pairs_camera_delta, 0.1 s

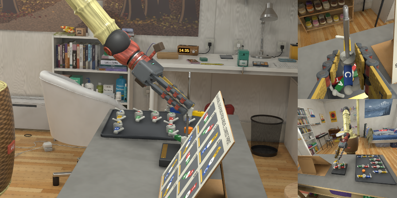R 107 14 1446, 74 66 -17, -38 19 -91, 30. Camera 527, 3 -97 -24

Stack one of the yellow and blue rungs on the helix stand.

position x=-1 y=+38 z=+9 rotation rx=+0.1 ry=-0.1 rz=-0.2 grip=-30
